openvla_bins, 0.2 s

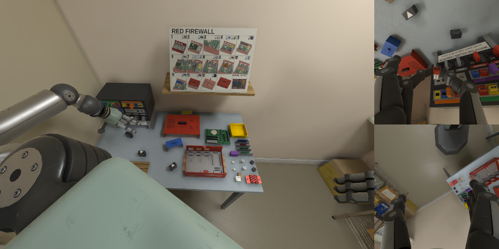R 411 176 279, 0 65 76, -83 -43 36, 126, tips 0 -75 145, 23 74 147, 0 74 147, -23 74 147. L -339 -15 753, 20 26 95, -86 -41 29, 10, tips 0 15 144, 23 -78 145, 0 -13 146, -23 -82 144. Base. Camera 1656, 0 -64 -76

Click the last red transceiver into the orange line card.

128 128 128 128 128 128 255 128 128 128 128 128 128 128 128 128 128 128 128 122 115 129 130 104 82 0 128 128 128 128 128 128 128 128 128 128 128 128 128 128 128
